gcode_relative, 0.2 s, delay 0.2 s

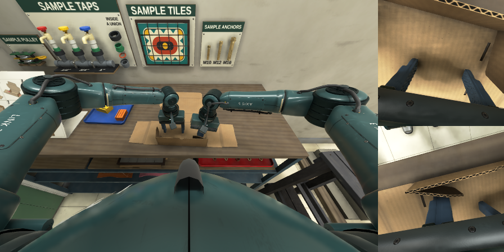R 442 -47 830, -11 18 -98, 4 98 18, 0. L 499 76 815, 1 0 -100, 5 100 0, 79. Base. Head 0 50. Camera 104 0 1315, 65 0 -76, 0 -100 0

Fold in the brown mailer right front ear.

T1 G91 G1 X12.4 Y-14.7 Z-2.6 A0.0 B-0.8 C-0.2 S0.0
T2 G91 G1 X0.0 Y0.0 Z0.0 A0.0 B0.0 C0.0 S79.9
